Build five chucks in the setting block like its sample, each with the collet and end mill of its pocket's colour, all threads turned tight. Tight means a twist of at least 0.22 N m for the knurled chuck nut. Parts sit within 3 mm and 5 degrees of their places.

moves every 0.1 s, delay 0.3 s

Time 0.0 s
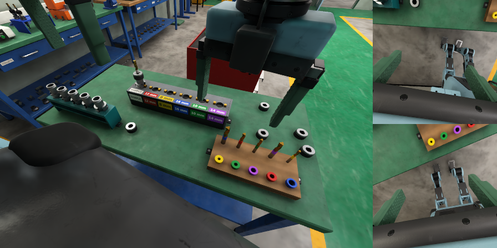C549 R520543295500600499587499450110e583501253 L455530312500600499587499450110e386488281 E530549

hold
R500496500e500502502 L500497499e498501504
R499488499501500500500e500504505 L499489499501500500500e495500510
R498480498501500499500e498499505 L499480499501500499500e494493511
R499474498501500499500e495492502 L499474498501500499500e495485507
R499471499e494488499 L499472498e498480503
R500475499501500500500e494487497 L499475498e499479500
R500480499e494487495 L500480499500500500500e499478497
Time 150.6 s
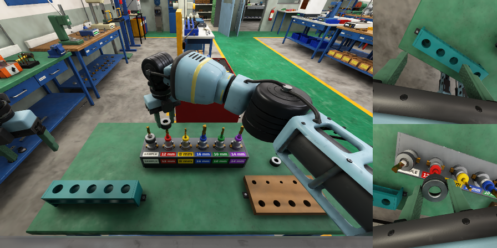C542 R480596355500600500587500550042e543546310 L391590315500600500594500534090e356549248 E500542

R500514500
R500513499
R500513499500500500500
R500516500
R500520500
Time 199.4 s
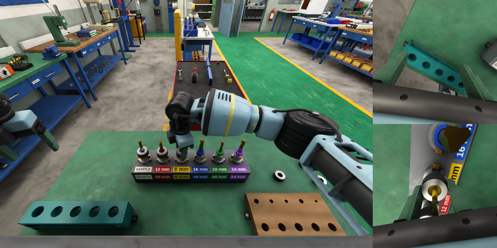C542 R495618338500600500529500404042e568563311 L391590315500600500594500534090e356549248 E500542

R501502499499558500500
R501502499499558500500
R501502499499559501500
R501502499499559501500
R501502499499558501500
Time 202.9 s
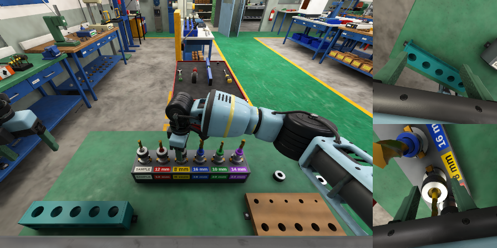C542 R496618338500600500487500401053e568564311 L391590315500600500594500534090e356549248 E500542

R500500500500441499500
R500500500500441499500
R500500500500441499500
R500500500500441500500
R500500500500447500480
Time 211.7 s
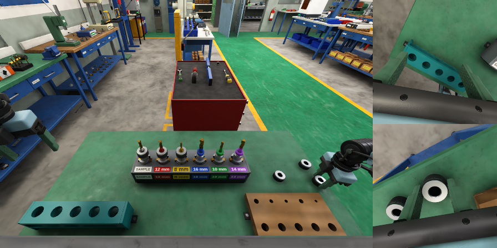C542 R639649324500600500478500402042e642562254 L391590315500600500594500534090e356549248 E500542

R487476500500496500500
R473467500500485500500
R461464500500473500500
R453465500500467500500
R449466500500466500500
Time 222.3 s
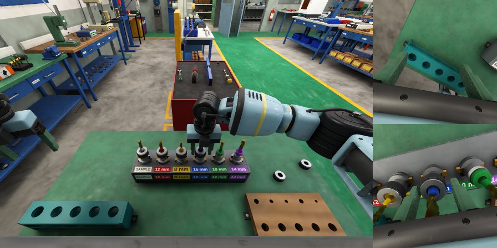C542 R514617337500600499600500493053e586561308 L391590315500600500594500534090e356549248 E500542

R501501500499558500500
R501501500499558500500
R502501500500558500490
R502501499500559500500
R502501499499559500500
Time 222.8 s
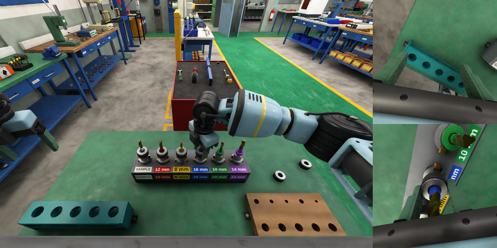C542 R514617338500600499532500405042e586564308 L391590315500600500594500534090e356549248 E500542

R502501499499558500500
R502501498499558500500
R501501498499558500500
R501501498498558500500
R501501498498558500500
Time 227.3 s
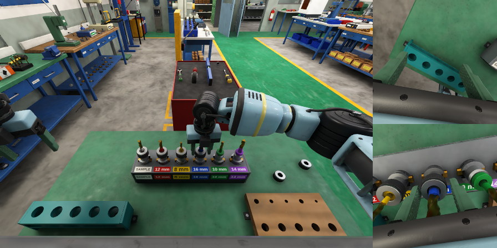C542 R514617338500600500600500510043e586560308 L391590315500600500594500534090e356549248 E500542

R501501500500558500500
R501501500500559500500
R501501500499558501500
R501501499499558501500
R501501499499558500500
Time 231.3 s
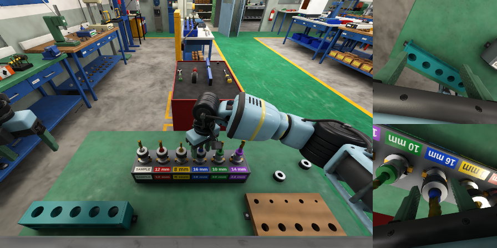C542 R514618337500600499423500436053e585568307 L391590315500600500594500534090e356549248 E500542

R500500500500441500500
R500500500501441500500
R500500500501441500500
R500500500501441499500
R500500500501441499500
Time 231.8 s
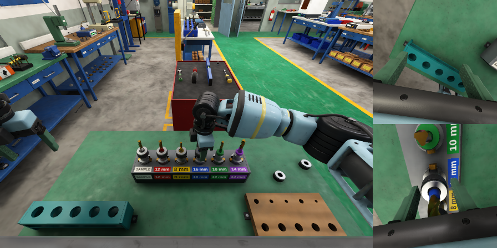C542 R514618338500600499523500403053e585565308 L391590315500600500594500534090e356549248 E500542

R500500500500441500500
R501500500500441500500
R500500500500447500480
R500500500500478500500
R500500500500512500500
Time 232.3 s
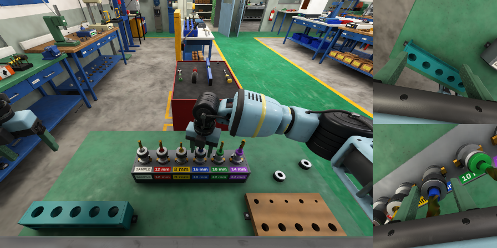C542 R514618338500600500599500489053e586561308 L391590315500600500594500534090e356549248 E500542

R500500500500536500500
R500500500500549500500
R501500500499554500500
R501500500499555500500
R501500500499555500500
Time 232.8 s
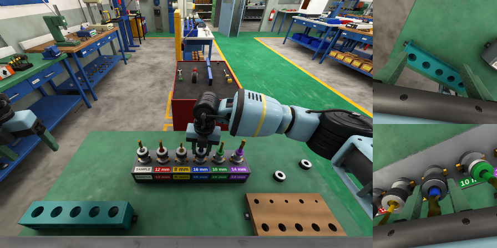C542 R514618338500600500594500465042e586562308 L391590315500600500594500534090e356549248 E500542

R501500500499555500500
R501500499499555500500
R501501499499555500500
R501501499499554500500
R501501499499555500500
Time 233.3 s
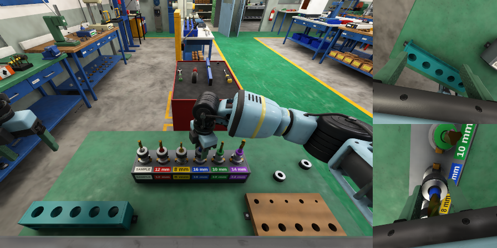C542 R514618338500600500528500404042e585564308 L391590315500600500594500534090e356549248 E500542

R501501499499555500500
R501501498499555501500
R501501498499555501500
R500501498499554501500
R500501499499555501500
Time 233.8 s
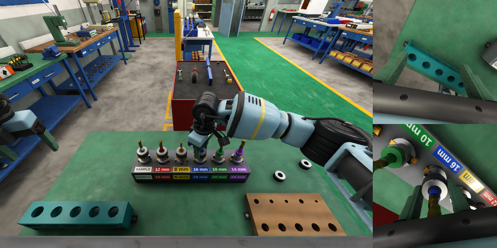C542 R514618338500600500425500434042e585568307 L391590315500600500594500534090e356549248 E500542

R500501499499554501500
R499501499499555501500
R499501499499554501500
R499501499499555501500
R499501499499554501500e500506498
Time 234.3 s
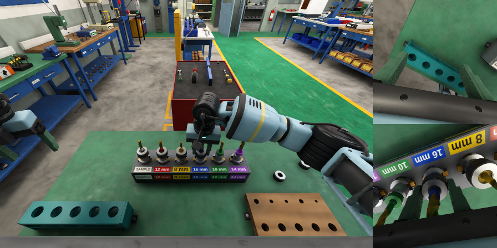C542 R515618338501600500402500520042e584571306 L391590315500600500594500534090e356549248 E500542

R499501499500555501500
R500500499500553501500
R500500499500533501500
hold
R500500500500503500500
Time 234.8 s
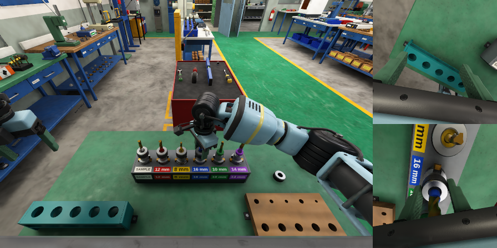C542 R514618338500600500465500594043e583575305 L391590315500600500594500534090e356549248 E500542

hold
R500500499500503500500
R500500499500517500500
R501500500500529500500
R500500500500522500500
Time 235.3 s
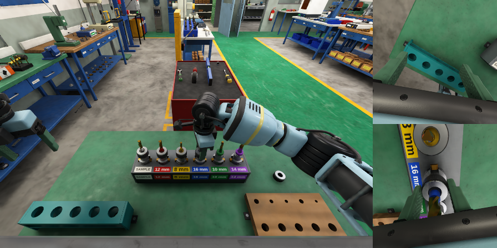C542 R514618338500600500485500599043e583576305 L391590315500600500594500534090e356549248 E500542

hold
hold
hold
R500500499500501500514
hold
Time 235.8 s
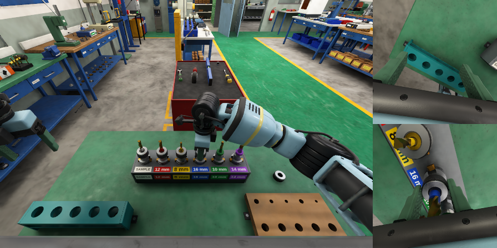C542 R514618338500600500513500599042e582578305 L391590315500600500594500534090e356549248 E500542

hold
hold
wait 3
R500499501
R500491500
R500479500
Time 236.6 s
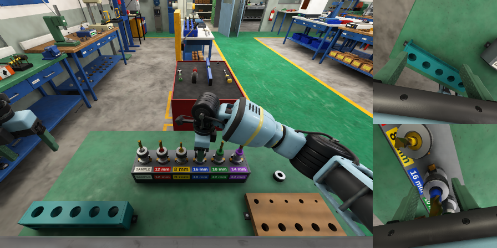C542 R514618337500600500514500599057e582578305 L391590315500600500594500534090e356549248 E500542

R500466500
R500454500e502466509
R503451499500497500500e507453510
R509458498500491500500e513453505
R519472494499482500509e523461498
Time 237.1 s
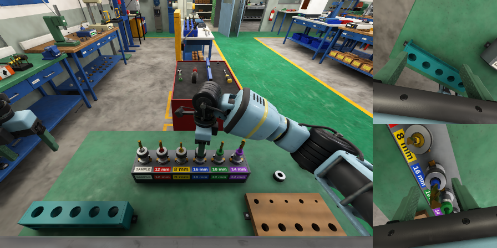C542 R514607337500600500514500599057e582574306 L391590315500600500594500534090e356549248 E500542

R531482491500472500500e534464491
R542496489500465500500e543477484
R548508488500459500500e546496479
R551517488500456500500
R551523489500455499500
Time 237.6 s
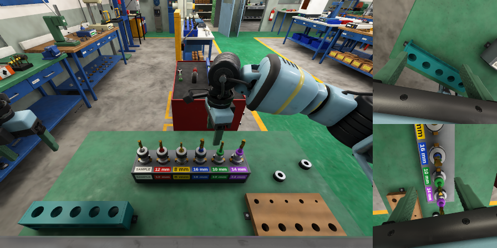C542 R525590335500600500480500598066e593551307 L391590315500600500594500534090e356549248 E500542

R550526491500454499500
R548529493500453500500
R548531495500453500500
R546533496501454500500
R544534498501455500500
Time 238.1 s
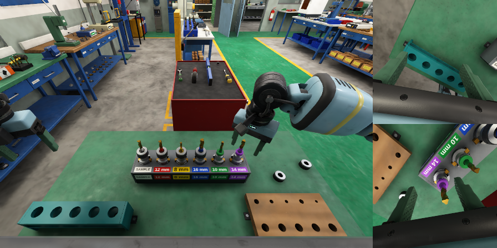C542 R552601329500600500414500551066e617554292 L391590315500600500594500534090e356549248 E500542

R543535499501455499500
R542536501501456499500
R542539502500456499500
R541539503500457499500
R538538505501460500500
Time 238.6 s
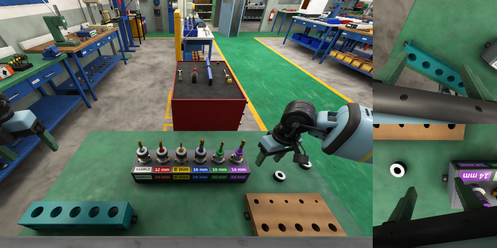C542 R577620327500600500405500469066e631559275 L391590315500600500594500534090e356549248 E500542

R533533505501466500500
R524525504501475500500
R515516502500485500500
R506507501500494499500
hold
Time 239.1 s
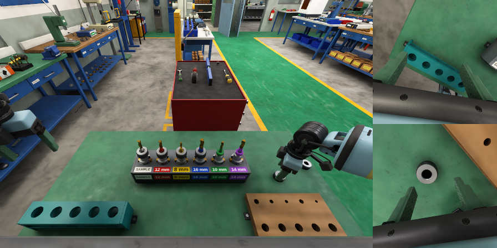C542 R597640329500600500449499414066e636563267 L391590315500600500594500534090e356549248 E500542

hold
hold
R501507500501500501500
R502514500
R502516500
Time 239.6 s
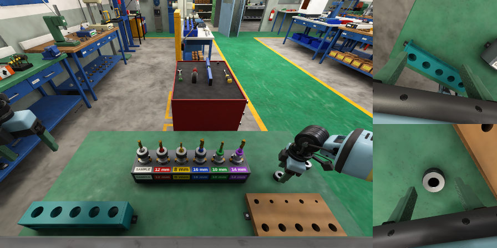C542 R600643330500600499457500410066e636564266 L391590315500600500594500534090e356549248 E500542

R500512501500500500468
R500507500
hold
hold
hold
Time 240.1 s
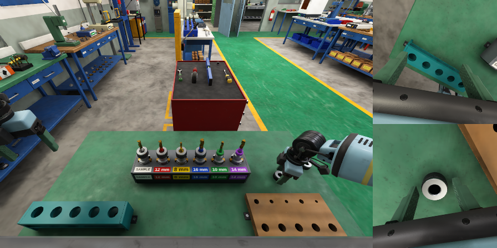C542 R600649330500600500457500410052e635567266 L391590315500600500594500534090e356549248 E500542

hold
R500499500
hold
R500496500500499500500
R496485499500495500500
R491472497500488500500
R481463495500473500500
R471458492500459500500e501485504
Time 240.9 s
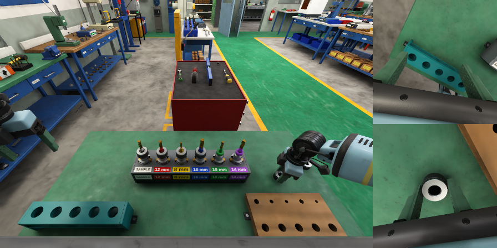C542 R600648329500600500458500409043e635567266 L391590315500600500594500534090e356549248 E500542

R465458490500453499500e498485508
R462460491501452499500e495488512
R460461492500451500500
R458463492500451500500
R457463494500451500500
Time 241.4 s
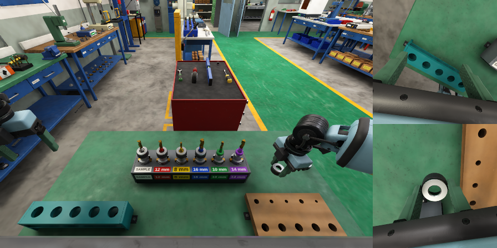C542 R586627326500600501522501402043e636560267 L391590315500600500594500534090e356550248 E500542

R456465496500451499500
R454467499500451499500
R453470501500451500500e472486533
R453473507500451500500
R453477513501452500500
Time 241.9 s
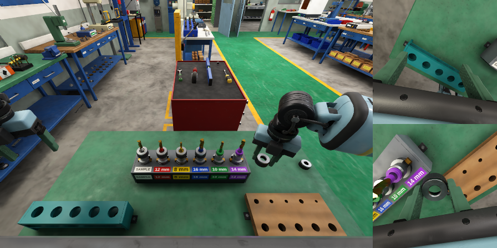C542 R563607323500600500592500460043e629555279 L391590315500600500594500534090e356549248 E500542

R458486521501457500500
R466495528501463500500
R477502527500472500500
R487505522501482500500
R495504513501491500500
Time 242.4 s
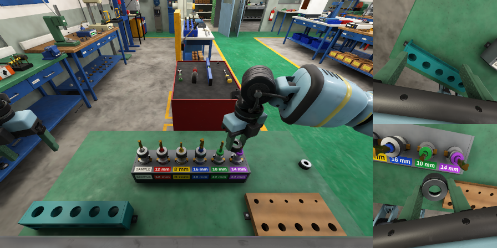C542 R538595330500600500589500545043e611550297 L391590315500600500594500534090e356549248 E500542

hold
hold
hold
R500506500500489500500
R501511500500480499500
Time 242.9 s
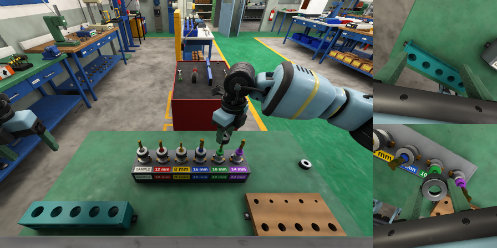C542 R533597338500600500576500564043e602550303 L391590315500600500594500534090e356549248 E500542

R501514500500485499500
R500513500
R500513499
R500512499
R500515500
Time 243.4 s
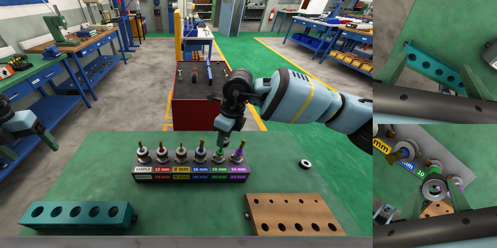C542 R533602338500600500562500578043e602553303 L391590315500600500594500534090e356549248 E500542

R500519500
R500520500
R500518500
R500512500
hold
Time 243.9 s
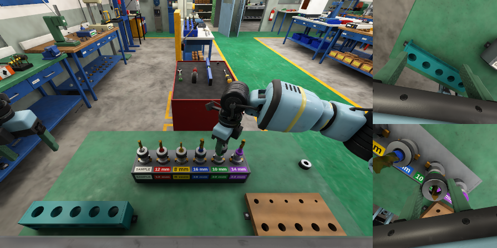C542 R533611337501600500562500578043e602556302 L391590315500600500594500534090e356549248 E500542

hold
hold
R500501500
R499503501500500501500
R499505501
R500505500500504500500
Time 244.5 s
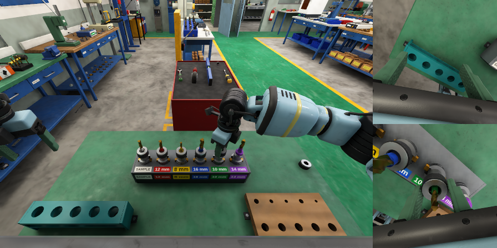C542 R533615338500600500562500578043e602559302 L391590315500600500594500534090e356549248 E500542

R500504500500524500500
R500502500500546500500e500501500
R499502500499556500500
R499502500499558501500
R499502500500558501500
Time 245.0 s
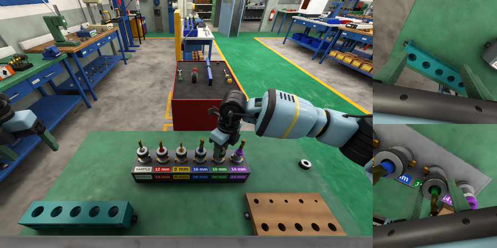C542 R533617338500600500580500560043e602560302 L391590315500600500594500534090e356549248 E500542

R499501500500558501500
R499501500499559501500
R499501500499558501500
R500501500500558501500
R500501500500558501500
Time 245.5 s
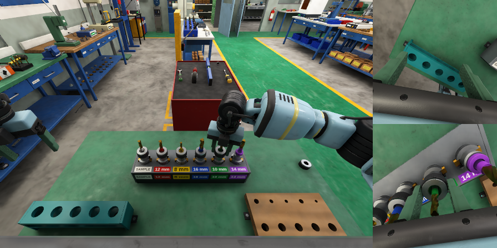C542 R533617338501600500591500458043e601562302 L391590315500600500594500534090e356549248 E500542

R500501500500558501500
R500501500500558501500e500503499
R500501500500558501500
R500501500500558501500
R500501500499558501500
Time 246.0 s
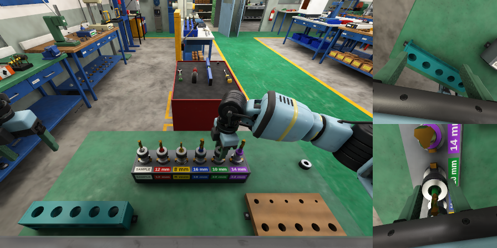C542 R533617338500600500504500400043e601565301 L391590315500600500594500534090e356549248 E500542

R500501500499558501500
R500501500499558501500
R500501500499558501500
R500501500499558501500
R500501500499558501500
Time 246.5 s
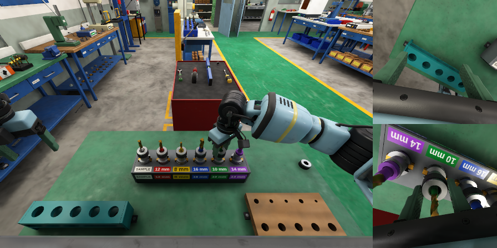C542 R533617338500600501413500451043e600568301 L391590315500600500594500534090e356549248 E500542

R500501500499558502500
R500501500500559502500
R500501500500558501500e500506499
R499501500500558501500
R499501500500558501500
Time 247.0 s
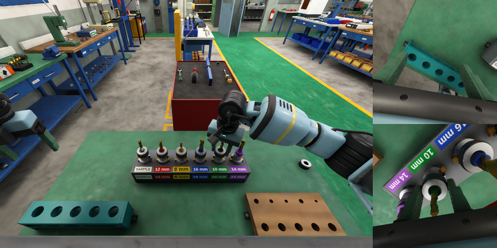C542 R533617338500600500417500555043e599572300 L391590315500600500594500534090e356549248 E500542

R499501500500554501500
R499501500500533501500
R499501500500512501500
hold
hold
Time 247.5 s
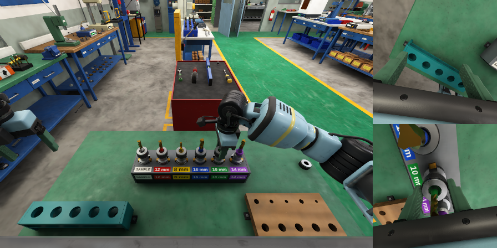C542 R533617338501600500504500600042e598576299 L391590315500600500594500534090e356549248 E500542

R499501500500492500511
R499501499501482500500
R499501499501465500500
R500500500500450500500
R500499500500443500500
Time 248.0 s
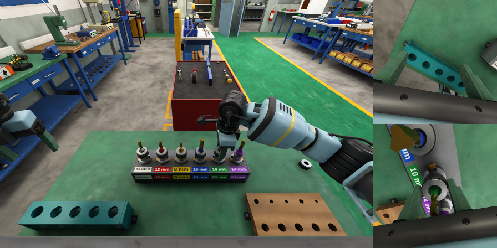C542 R533617338500600500500500600051e598576299 L391590315500600500594500534090e356549248 E500542

R500499500501442500500
R500500500501442500500
R501500500501441499500
R501500500501442499500
R500500500500442499500
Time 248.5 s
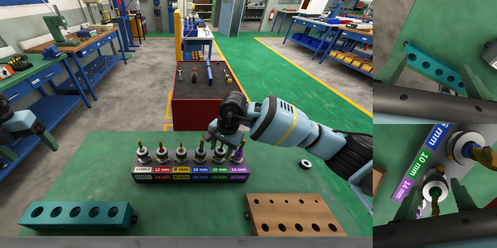C542 R533617337500600500418500557053e600573300 L391590315500600500594500534090e356549248 E500542

R500500500500442499500
R500500500500442500500
R500499500501442500500
R500500500501442500500
R500500500500442500500
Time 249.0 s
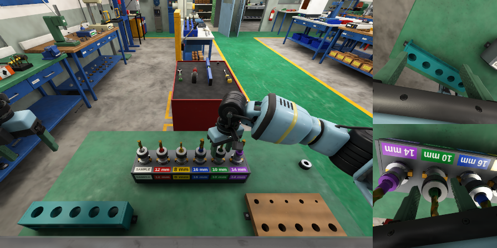C542 R533617337500600500417500444053e601568301 L391590315500600500594500534090e356549248 E500542

R500500500500442499500
R500500500501442499500
R500500500501442500500
R500500500500442500500
R500500500500442500500
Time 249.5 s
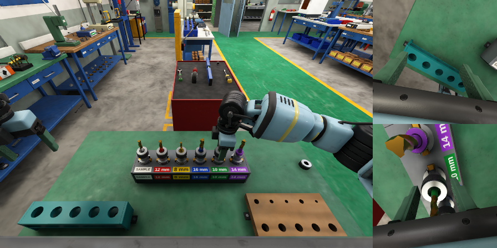C542 R533617337500600500501500400053e601566301 L391590315500600500594500534090e356549248 E500542

R500500500501442499500
R500500500501442499500
R500499500500442500500
R500500500500448500480
R500501500500478500500
